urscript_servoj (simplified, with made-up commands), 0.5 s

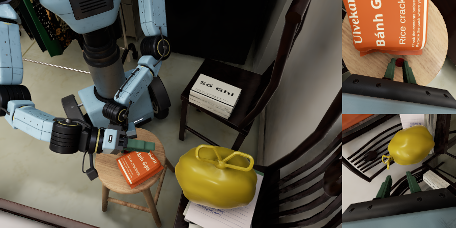R joints 42 24 -33 84 -97 50 65, 597 -63 786, 46 83 -33, -41 -13 -90, 40. L joints 35 -8 -69 60 20 -72 50, 410 -94 467, 23 -7 -97, -24 -97 2, 20. Torso joints 90. Camera 874 -159 1387, -47 29 -83, 51 86 1
right: servoj([0.7345, 0.4239, -0.5828, 1.4659, -1.6974, 0.8647, 1.1427])
right: rq_move(162)
left: servoj([0.6118, -0.1313, -1.2083, 1.0505, 0.3524, -1.2595, 0.8755])
left: rq_move(208)
set_torso([0.090])

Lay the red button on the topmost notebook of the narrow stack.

right: servoj([0.7350, 0.4236, -0.5825, 1.4645, -1.6965, 0.8651, 1.1418])
left: servoj([0.6075, -0.1331, -1.2124, 1.0436, 0.3474, -1.2510, 0.8789])
left: rq_move(221)
